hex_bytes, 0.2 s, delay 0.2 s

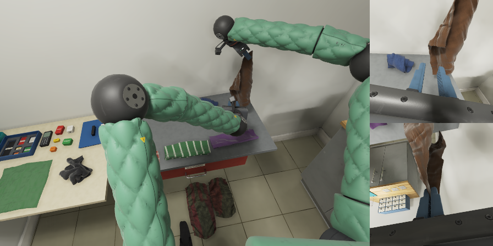R 266 497 833, 63 76 17, -25 -1 97, 2. L 192 665 688, 14 31 94, 99 0 -15, 25. Base. Camera 1645, -6 75 65, 100 7 0

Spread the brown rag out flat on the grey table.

800800800800800800FFF800800800800800800C58800800800
